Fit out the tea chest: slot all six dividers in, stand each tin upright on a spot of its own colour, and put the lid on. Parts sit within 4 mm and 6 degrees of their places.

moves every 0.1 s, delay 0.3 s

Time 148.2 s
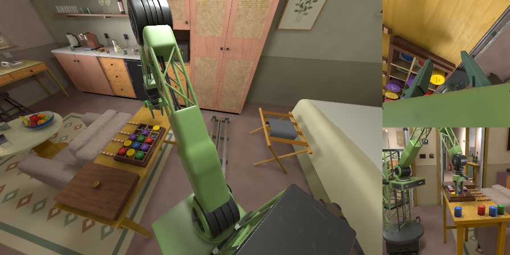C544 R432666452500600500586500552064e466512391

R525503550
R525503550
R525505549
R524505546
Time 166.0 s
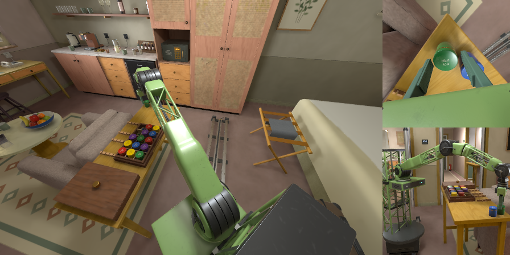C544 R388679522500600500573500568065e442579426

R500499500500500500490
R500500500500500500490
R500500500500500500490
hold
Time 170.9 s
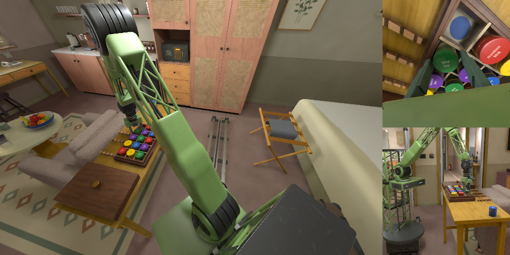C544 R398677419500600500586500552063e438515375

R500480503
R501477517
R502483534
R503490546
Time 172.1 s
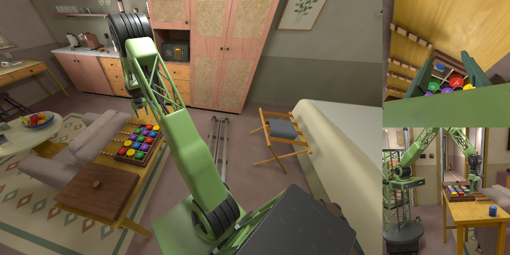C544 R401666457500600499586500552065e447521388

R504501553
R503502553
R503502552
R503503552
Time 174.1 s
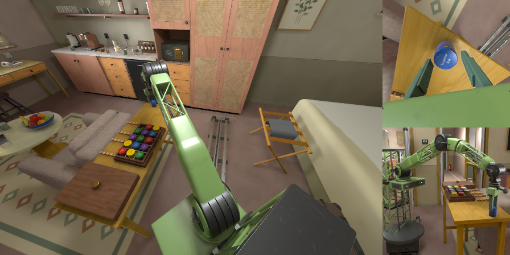C544 R405678523500600500586500552065e452569427

R500500500500500500460
R500500500500500500490
R500500500500500500490
R500499500500500500490
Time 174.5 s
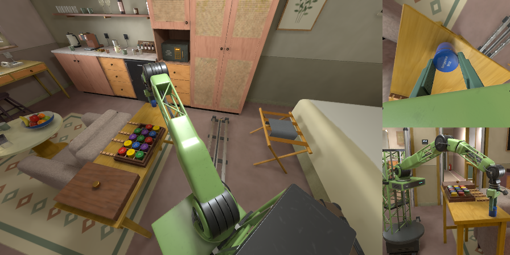C544 R405680523500600500586500552049e451571427

hold
hold
R500489499
R500478495
R499475477
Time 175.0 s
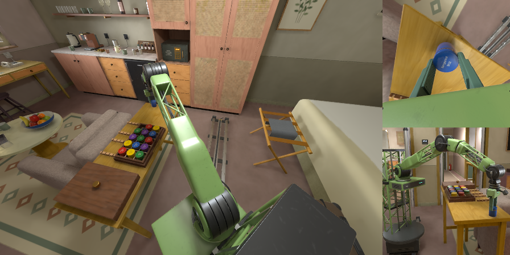C544 R405679523500600500586500552049e451571427

R498481458
R497484446
R498486445
R498488445
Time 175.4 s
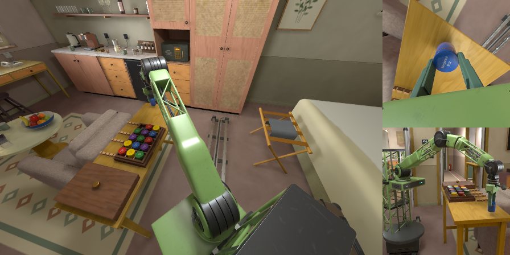C544 R405672516500600500586500552049e452563424

R498488444
R498489444
R499490444
R498491444
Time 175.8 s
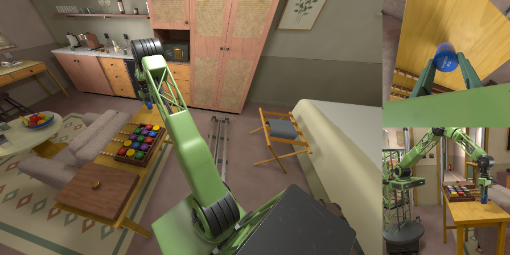C544 R404666493500600500586500552049e451541410

R498491444
R498492444
R498493444
R497495444
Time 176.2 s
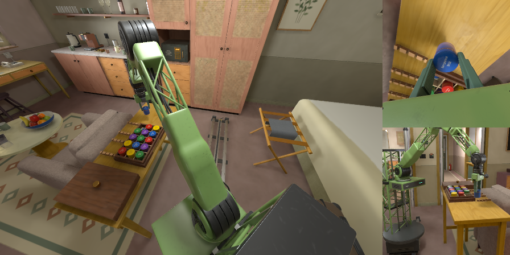C544 R403662468500600500586500552049e450525396

R498497446
R499502459
R499506475
R499507489
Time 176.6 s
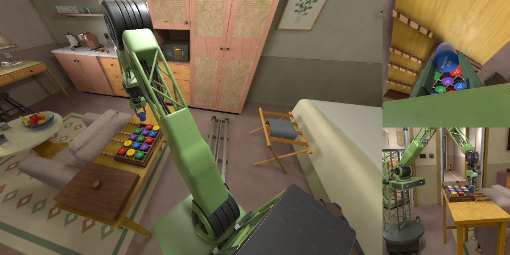C544 R402660447500600500586500552049e449513382

R500504497
hold
R500500500
hold
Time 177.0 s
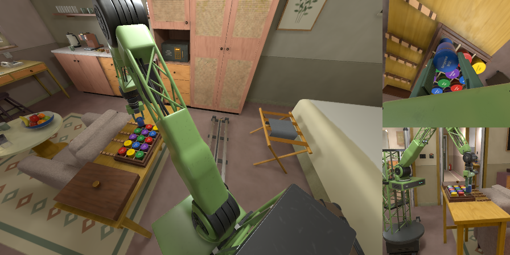C544 R402662434500600500586500552049e448510376

hold
R500514500
R500527499
R500532500
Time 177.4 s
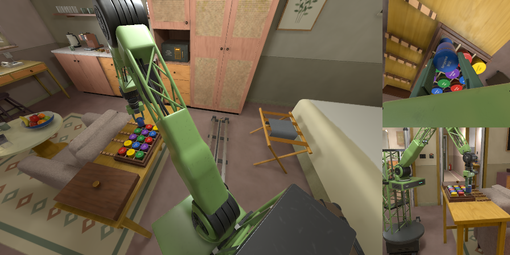C544 R402662434500600500586500552049e448510376

R500527500
R500519500
R500513500
R500505500
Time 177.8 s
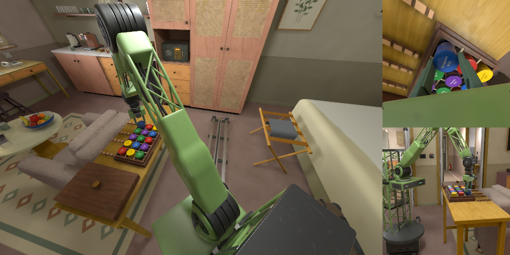C544 R402671434501600500586500552049e445515380

R500502500500500500515
R500501500
hold
hold
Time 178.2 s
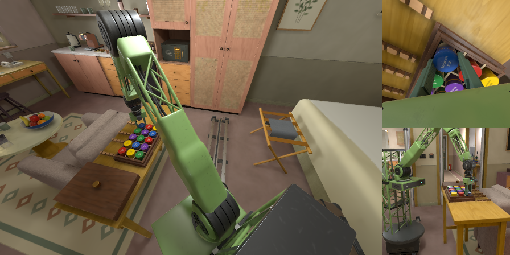C544 R402677434501600500586500552049e442519383

hold
hold
R500490500
R500481500
R500478500
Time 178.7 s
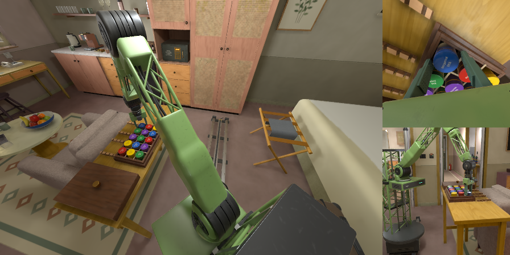C544 R402677434500600500586500552064e442519383

R500483500
R500490500
hold
hold
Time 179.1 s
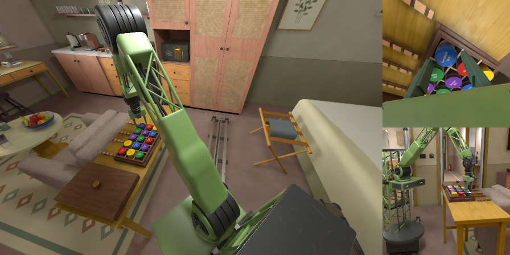C544 R402671434500600500586500552064e444515380

hold
hold
hold
B497503505
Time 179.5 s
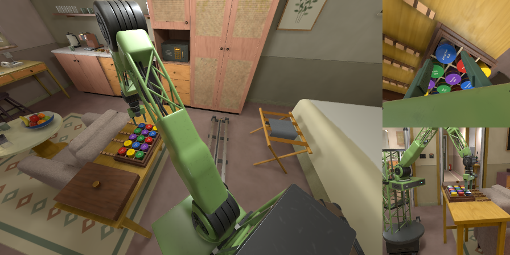C544 R402669434500600500586500552064e445514379

B490512518
B480523536
R499499498501500500500 B472533552
B470540559
B472541558
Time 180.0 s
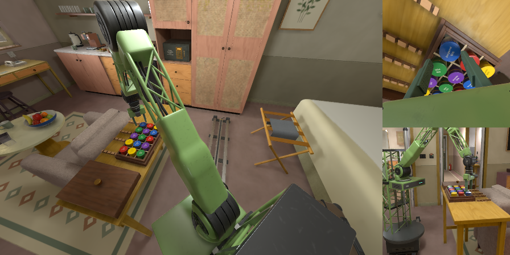C544 R402669434500600499586500552064e445514379

B477535549
B486524535
B495511516
hold
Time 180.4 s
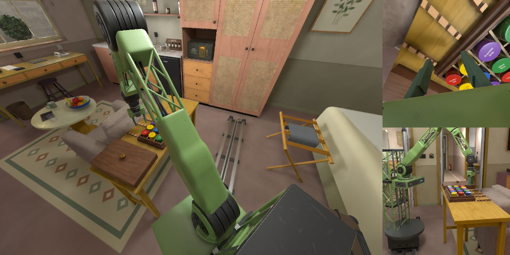C544 R402669434500600500586499552064e446513379

hold
hold
hold
hold
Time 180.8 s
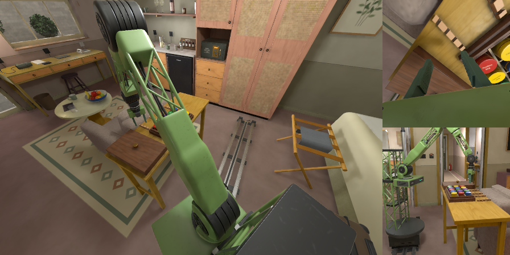C544 R402668434501600500586499552064e445513379

R501498491500500500486
R501495480
R502492467
R503492457
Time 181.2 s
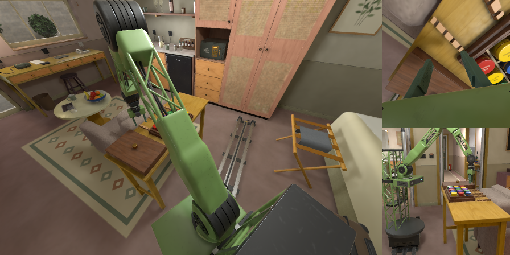C544 R402668434500600500586500552064e446513379

R504492451
R503494450
R503497450
R504499450
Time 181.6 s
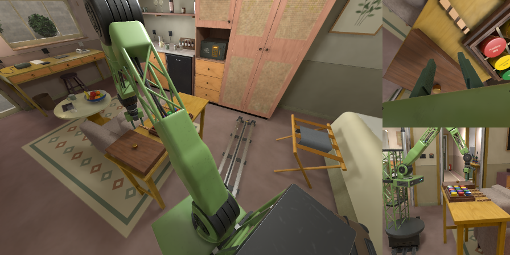C544 R403665418500600501586500552050e446507371

R504502450
R503505453
R502507465
R501509479
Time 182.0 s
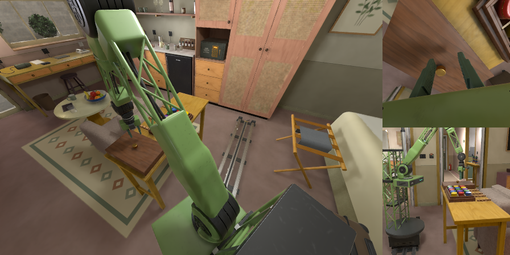C544 R405664397500600501586499552050e445500359

R501509490
hold
R500501500
hold
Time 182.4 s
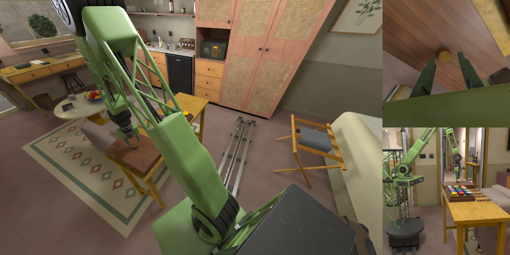C544 R406668383500600501586499552050e442499352

hold
hold
hold
hold
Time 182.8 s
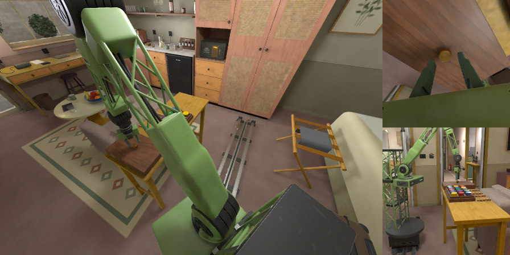C544 R406668383500600500586500552050e441499352

R501500501
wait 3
R500515500
R499528500
R498527501
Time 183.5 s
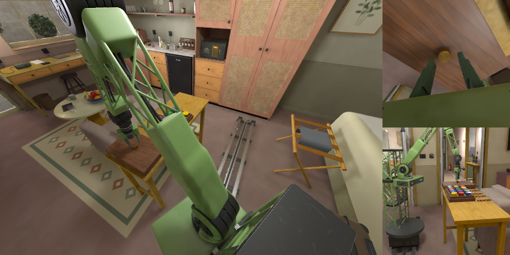C544 R406668383500600500586500552050e441499352

R500513500500500500460
R500504500500500500460
R500501500500500500460
R500499500500500500465
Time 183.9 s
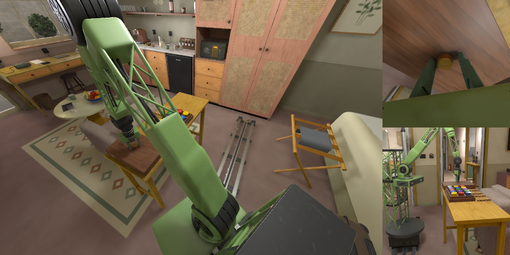C544 R406676383501600500586499552050e436505357

hold
hold
hold
hold
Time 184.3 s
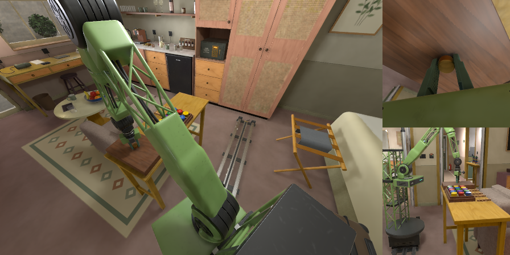C544 R405678383500600500586500552031e435506358

hold
hold
hold
R500498499
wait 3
R500487500
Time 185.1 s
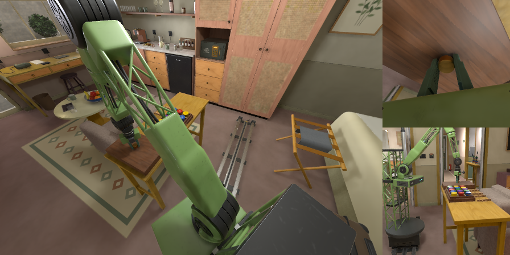C544 R405678383500600500586500552031e435506357

R501474500
R501462501500498500500
R502457504500496500500
R508463511500490501500
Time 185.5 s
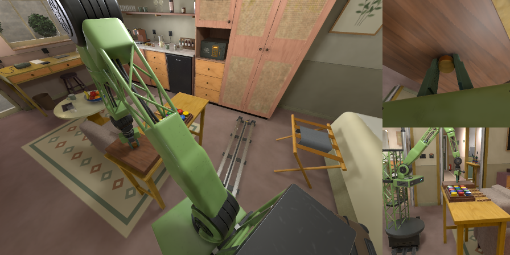C544 R405675383501600500586499552031e436505356

R515474519501484501500
R520488526500482500500
R522495528500482500500
R523498530500482500500
